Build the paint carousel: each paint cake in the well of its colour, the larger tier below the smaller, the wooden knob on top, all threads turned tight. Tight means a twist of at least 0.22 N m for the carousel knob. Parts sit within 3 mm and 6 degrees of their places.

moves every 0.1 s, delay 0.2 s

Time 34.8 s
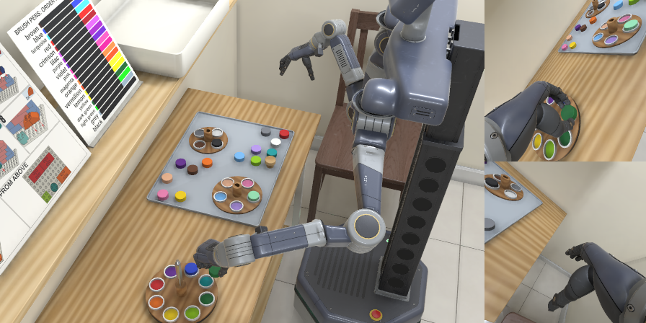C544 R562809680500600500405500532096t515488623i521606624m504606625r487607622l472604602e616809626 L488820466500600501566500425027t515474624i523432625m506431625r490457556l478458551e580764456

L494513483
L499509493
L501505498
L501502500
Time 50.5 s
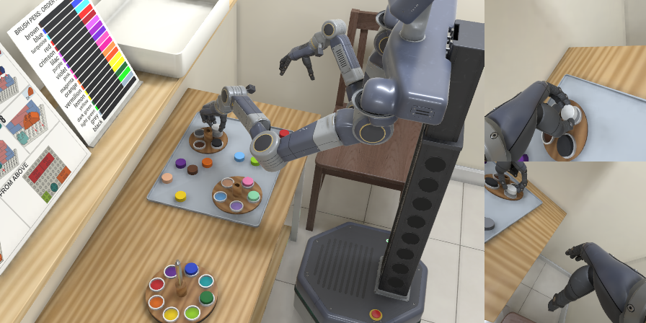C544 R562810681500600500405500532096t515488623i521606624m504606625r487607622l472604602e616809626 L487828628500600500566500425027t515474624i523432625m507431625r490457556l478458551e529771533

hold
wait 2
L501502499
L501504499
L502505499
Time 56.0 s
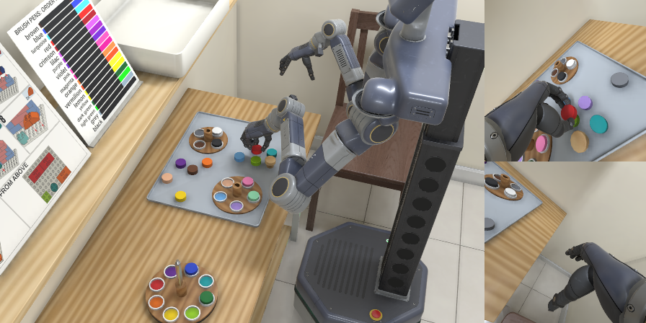C544 R562810680500600500405500532096t515488623i521606624m504606625r487607622l472604602e616809626 L520823592500600500593500463027t515474624i524432625m506431625r490458556l478458551e541786506

L466499457500483500500e510498479
L466499458499484500500e509498482
L467499458499484500500e507497485
L467500458500483501500e506497487
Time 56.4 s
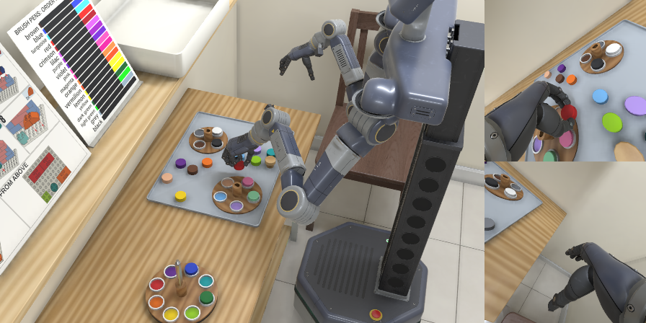C544 R562809680500600500405500532096t515488623i521606624m504606625r487607622l472604602e616809626 L505823574500600501599500488027t515474624i524432625m506431625r490457556l478458551e546785495

L467500458500483501500e505496489
L467499458499483500500e502496492
L467499458500483500500e500495494
L467499458500484500500e498494495
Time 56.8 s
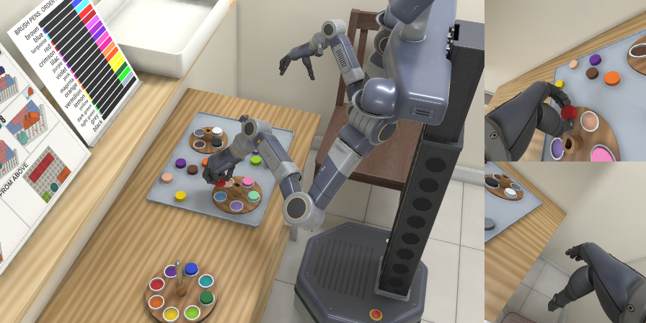C544 R562809680500600500405500532096t515488623i521606624m504606625r487607622l472604602e616809626 L489823556500600500599500513027t515474624i524432625m506431625r490457556l478458551e549784489

L467499458500484501500e495493497
L467499458499483501500e493493499
L467499458499483500500e490491501
L467499458500484500500e488490502
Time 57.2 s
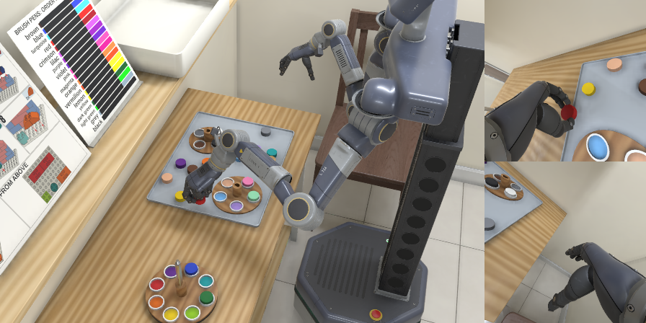C544 R562810680500600500405500532096t515488623i521606624m504606625r487607622l472604602e616809626 L474823537500600500592500538027t515474624i524432625m506431625r490457556l478458551e549782486

L467499458500484501500e487489504
L467498458500483501500e485487506
L469498458500483501500e483485508
L472499456499483501500e483485509
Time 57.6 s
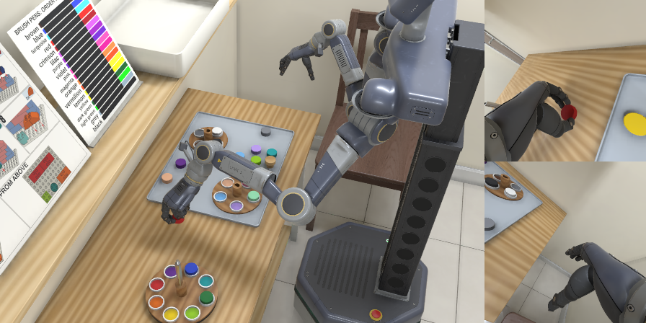C544 R562809680500600500405500532096t515488623i521606624m504606625r487607622l472604602e616809626 L458823518501600500580499561027t515474624i524432625m506431625r490457556l478458551e544777487

L477499453499484501500e485485507
L483499450500484501500
L492498448500483500500
L501498447499483500500
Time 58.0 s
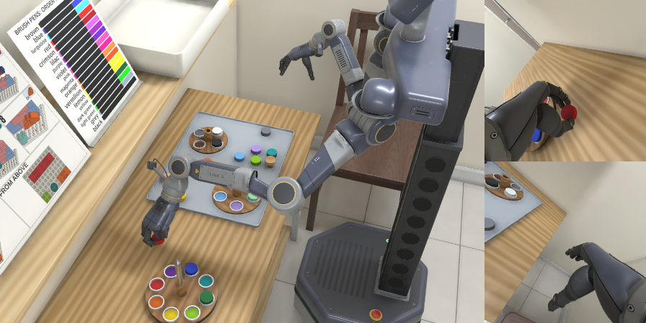C544 R562810680500600500405500532096t515488623i521606624m504606625r487607622l472604602e616809626 L446823498500600500561500579027t515474624i524432625m506431625r490457556l478458551e537771490

L509500448499484501500
L512501452499485501500
L511503464499490500500
L507504478500495500500
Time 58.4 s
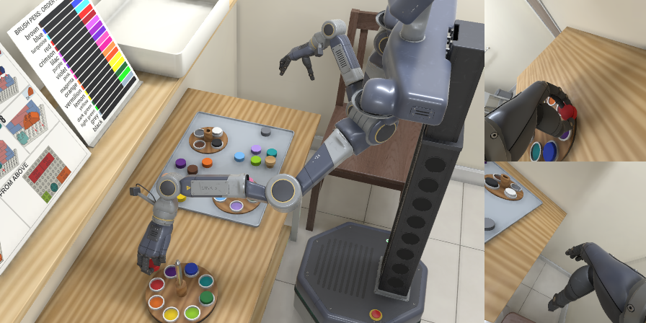C544 R562809680500600500405500532096t515488623i521606624m504606625r487607622l472604602e616809626 L446824475500600500540500592027t515474624i524432625m506431625r490457556l478458551e535767489

L504504490
L502503498499499500500
Lt500490498i499506498
L501500502
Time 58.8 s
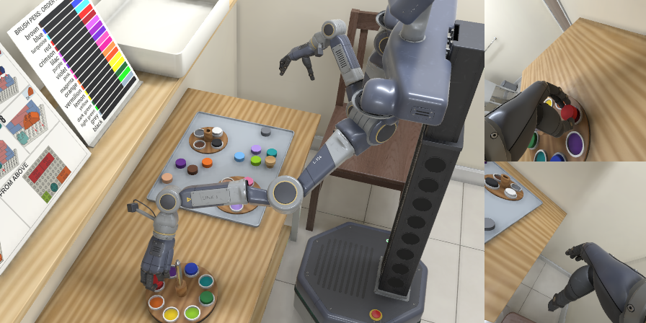C544 R562809680500600500405500532096t515488623i521606624m504606625r487607622l472604602e616809626 L448826466500600500533500595027t515474624i524432625m506431625r490457556l478458551e536767488

hold
hold
hold
hold
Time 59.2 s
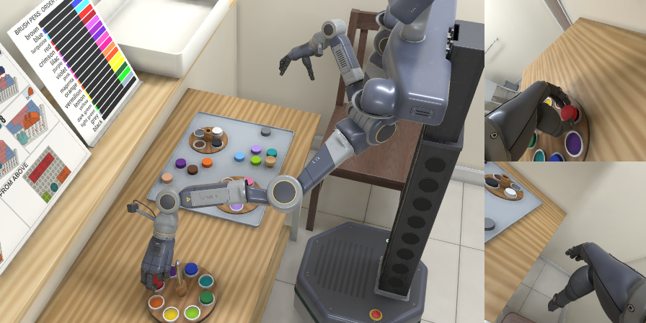C544 R562809680500600500405500532096t515488623i521606624m504606625r487607622l472604602e616809626 L448826466500600500532500595027t515474624i524432625m506431625r490457556l478458551e536767488

hold
L501498502
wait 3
L502501500
L502503500501500501500
L501505500
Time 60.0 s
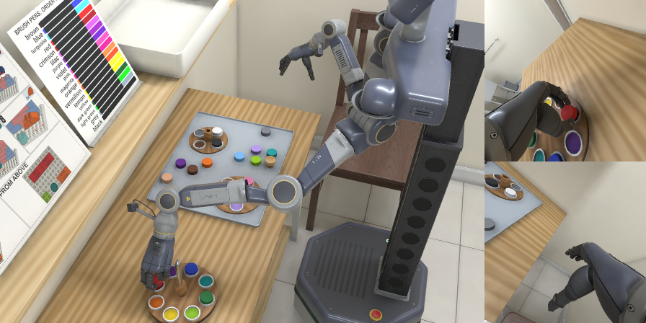C544 R562809680500600500405500532096t515488623i521606624m504606625r487607622l472604602e616809626 L448826467500600500532500595027t515474624i524432625m506431625r490457556l478458551e536767488

L501505500500500500500
L501503501t502489497i499505499m500505499
hold
hold
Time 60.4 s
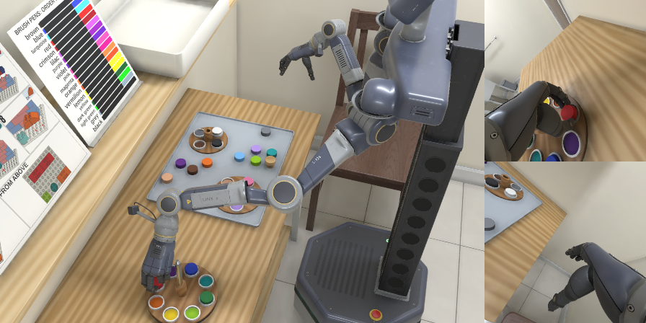C544 R562809680500600500405500532096t515488623i521606624m504606625r487607622l472604602e616809626 L448829466500600500532500595027t515474624i524432625m506431625r490457556l478458551e536768489

hold
L501499500t500495499i500503499m500503499
L501500500t499500500i500501500m500501500
L501500501t500501500i500498500m500498500
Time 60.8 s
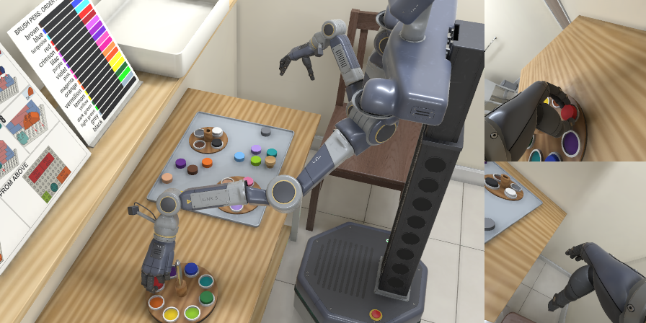C544 R562809680500600500405500532096t515488623i521606624m504606625r487607622l472604602e616809626 L448829466500600500532500595028t515474624i524432625m506431625r490457556l478458551e536767489

L501498502t500502500i500497500m500497500
L501491503t500503500i500496500m500496500
L500484507500501501500t500508500i500492500m500492500r500501502l500501501e500495495
L496482522500504500500t500509500i500492500m500492500r500504504l501502505e497493499
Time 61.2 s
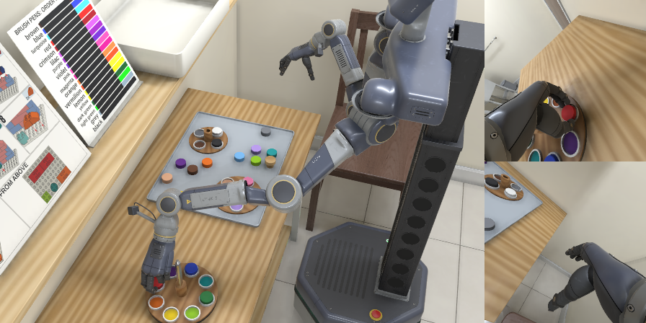C544 R562809680500600500405500532096t515488623i521606624m504606625r487607622l472604602e616809626 L448829467500600500532500595032t515476624i524430625m506428625r490457556l478458551e536768489

L492483537500506500500t500507500i500494500r500501505l500501504
L490488547500507500500t500504500i500497500r500501503l501502504
L490494551500507500500r500499504l500501504
L492498552500507500500l501501504
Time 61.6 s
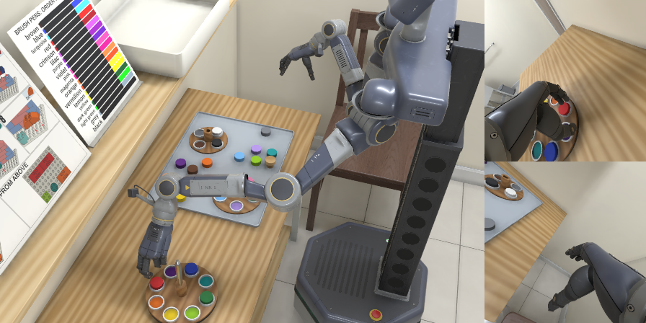C544 R562809680500600500405500532096t515488623i521606624m504606625r487607622l472604602e616809626 L445822478500600500539500592049t515485624i524421625m506420625r490459560l478460555e535766489

L495499552500507500500r500500503
L498499551500508500500r500500502
L500499552500508500500e492499519
L501499553500507500500r500501501l500500501e493497520
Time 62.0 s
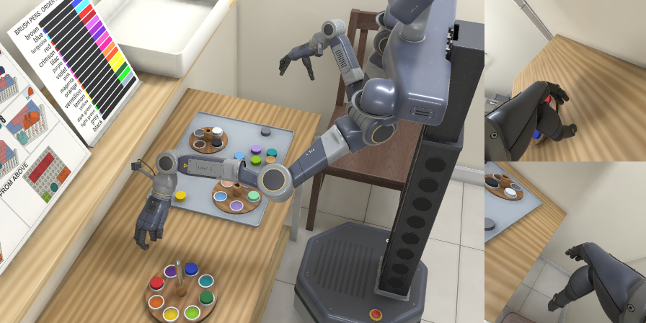C544 R562810680500600500405500532096t515488623i521606624m504606625r487607622l472604602e616809626 L442821504500600500550500587051t515486624i524420625m506420625r490459564l479461559e530767500

L503499552500507500500r500501501
L504500552501507500500
L504499552501507500500
L505499551500508500500
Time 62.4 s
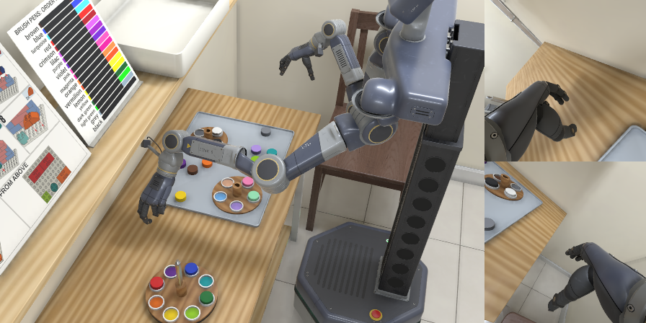C544 R562810680500600500405500532096t515488623i521606624m504606625r487607622l472604602e616809626 L443821528500600500559500580051t515486624i524420625m506420625r490460566l479461560e528767509

L505499551500508500500
L505500552500507500500e495494530
L504500551500507500500e495492533
L504504549500507500500e498494535
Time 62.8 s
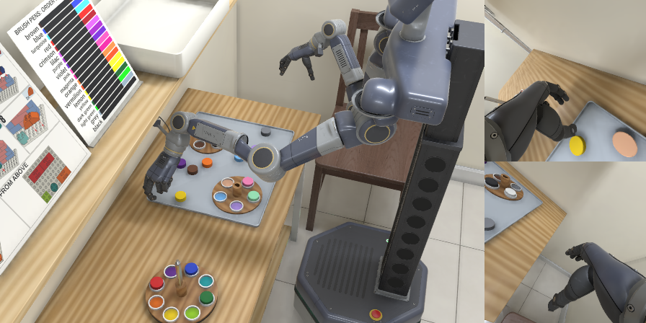C544 R562810680500600500405500532096t515488623i521606624m504606625r487607622l472604602e616809626 L445821551500600500568500573051t515486624i524420625m506420625r490460566l479461560e526766521

L504507546500507500500
L503510532500505500500
L502511516
L501509505
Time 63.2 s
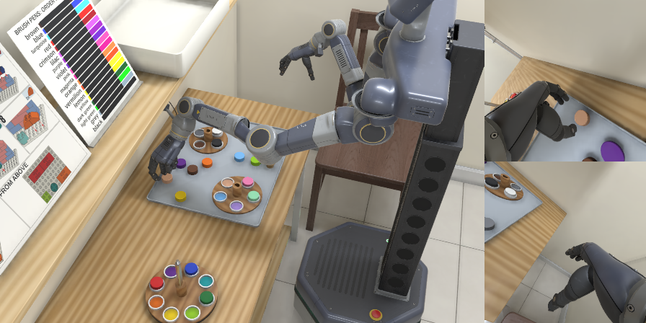C544 R562810680500600500405500532096t515488623i521606624m504606625r487607622l472604602e616809626 L446824569500600499575500566051t515486624i524420625m506420625r490460566l479461560e525764533

L501505500
hold
hold
hold
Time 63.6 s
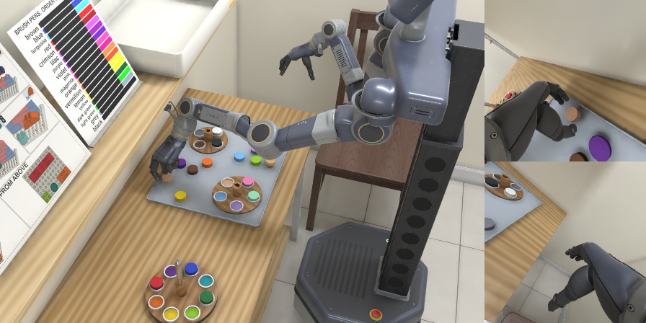C544 R562810680500600500405500532096t515488623i521606624m504606625r487607622l472604602e616809626 L447828572500600500575500566051t515486624i524420625m506420625r490460566l479461560e526764538

hold
hold
L501500498
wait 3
L501506498t500492500i500508500m500508500
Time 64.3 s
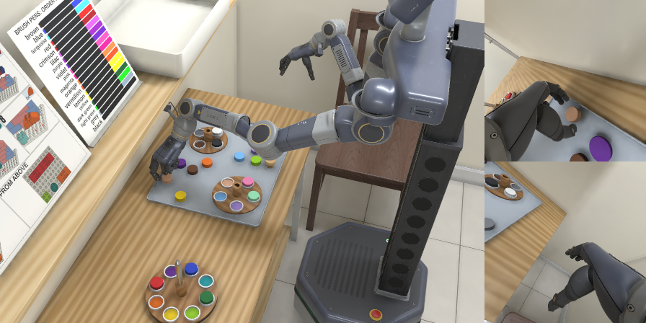C544 R562810680500600500405500532096t515488623i521606624m504606625r487607622l472604602e616809626 L446828571500600500575500566051t515486624i524420625m506420625r490460566l479461560e526764538

L501513498t500488500i500512500m500512500
L501512499t500488500i500512500m500512500
L501507499501501501500t500498500i499500500m500501500l500500499
L502503499t501495499i499501500m500501499r500500498l500499498
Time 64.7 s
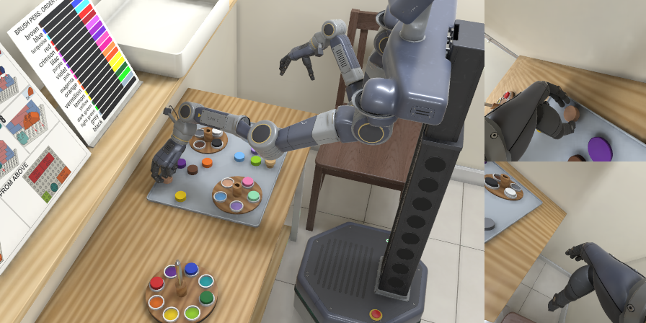C544 R562810680500600500405500532096t515488623i521606624m504606625r487607622l472604602e616809626 L446832571500600500575500566030t515476624i524431625m506431625r490460566l479461560e527766539

L502501499500500500500t501490498i499503499m500503498r500500497l501500497
Lt501489498i500505499r500500497l501499497
L501498499t501489498i500506499m500506499r500500497
L503493499i500507499r500500497l500500498
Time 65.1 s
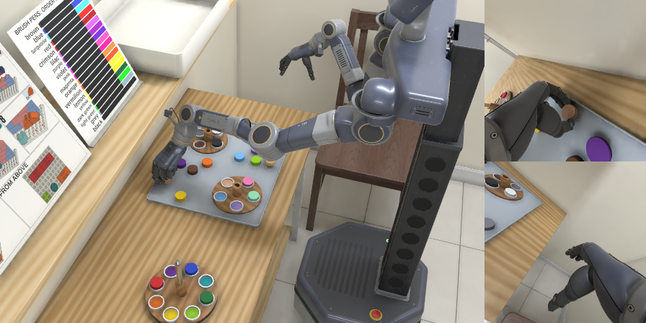C544 R562810680500600500405500532096t515488623i521606624m504606625r487607622l472604602e616809626 L446833571500600500575500566028t515474624i523431625m506431625r490460563l479461557e527766539

L507487499500502500500i499507499m499507499r500500497l500500498
L516484497500506500500t501489497r500500497l500500498
L525484496500510500500r500499497l500499498
L533487496500513500500e507514457
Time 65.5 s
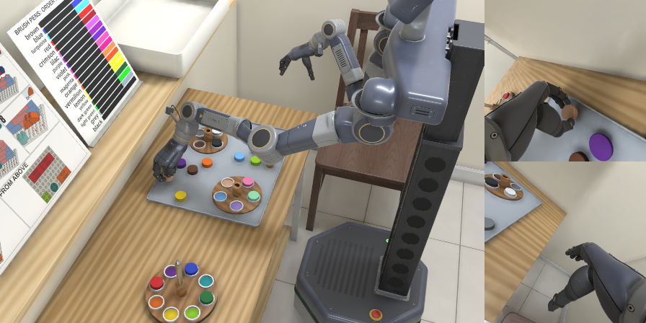C544 R562810681500600500405500532096t515488623i521606624m504606625r487607622l472604602e616809626 L448829571500600500577500564027t515474624i524432625m506432625r490460560l479460555e527767536

L540492496500515500500r500499498l500499498e511515457
L545496495500516499500e516517459
L546498495500517499500e519517463
L546499495500517500500r499499499l500499499e521516467
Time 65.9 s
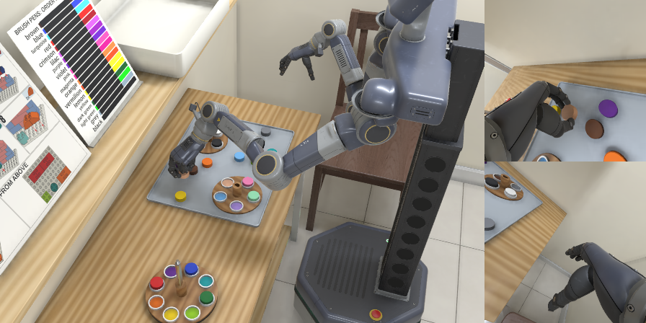C544 R562810680500600500405500532096t515488623i521606624m504606625r487607622l472604602e616809626 L464825569499600500588501547027t515474624i523432625m506432625r490459557l478459552e530773517

L545500495500517500500e522514470
L544502496500517499500e523512472
L543503496500516499500e523510475
L536503497500513499500e519508480
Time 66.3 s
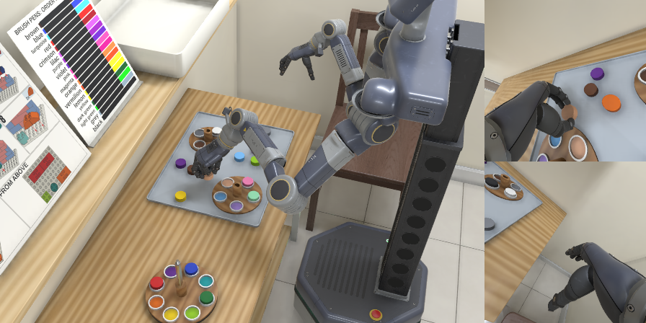C544 R562810680500600500405500532096t515488623i521606624m504606625r487607622l472604602e616809626 L486825566499600500598501519027t515474624i523432625m506432625r490458556l478458551e542782498

L524504498500508499500e512506489
L512505499e507503495
L505505500
L502504500
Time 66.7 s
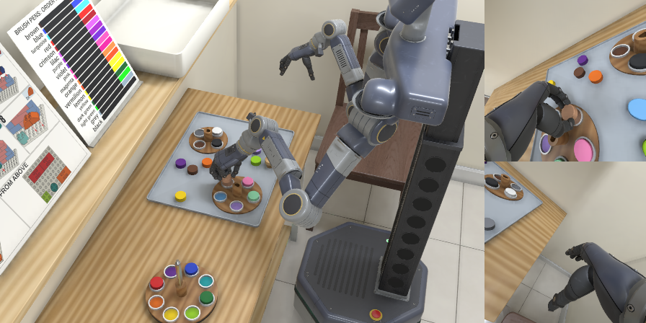C544 R562809680500600500405500532096t515488623i521606624m504606625r487607622l472604602e616809626 L497827565500600500600500506027t515474624i523432625m506432625r490458556l478458551e548785491

hold
hold
hold
L500501499
L500503499
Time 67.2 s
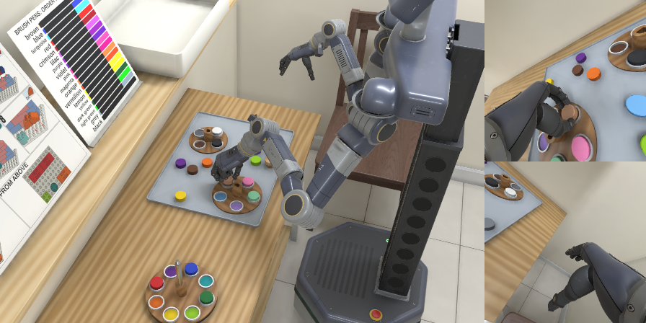C544 R562810680500600500405500532096t515488623i521606624m504606625r487607622l472604602e616809626 L497828565500600500600500506027t515474624i523432625m506432625r490458556l478458551e549785491

L500505499
L500505500t500489498m501506498r500499500
L501503500500500501500
hold
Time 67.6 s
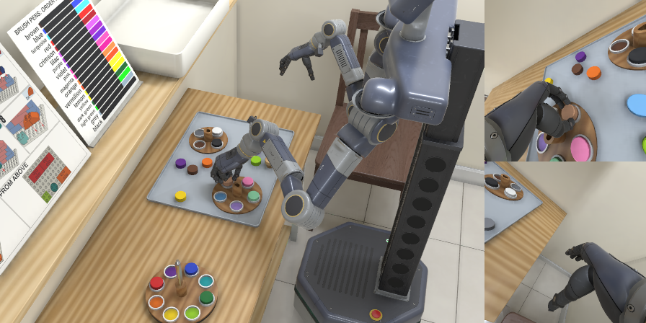C544 R562810680500600500405500532096t515488623i521606624m504606625r487607622l472604602e616809626 L497830565500600500600500506027t515474624i523432625m506432625r490458556l478458551e549786491

hold
hold
L501500500t500494499i500503499m500503499
L501501500t501500500i499500500m500501500
Lt500501500i500498500m500498500
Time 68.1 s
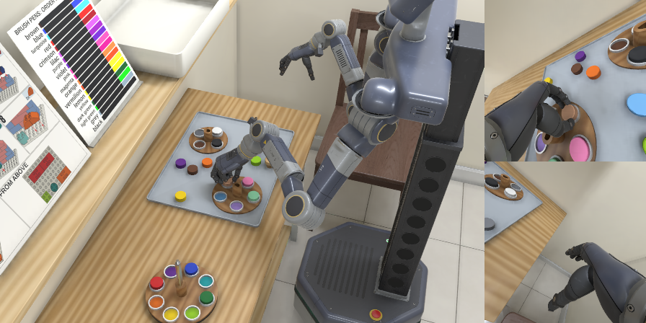C544 R562810680500600500405500532096t515488623i521606624m504606625r487607622l472604602e616809626 L497830565499600500600501506027t515475624i524432625m507432625r490457556l478458551e549786491

L501499500t500502500i500497500m500497500
L501493501t500503500i500496500m500496500
L502486506499501500500t500507500i500493500m500492500r500501502l500501501
L507483519499503500500t500509500i500491500m500491500r500500504l500500503e484494513
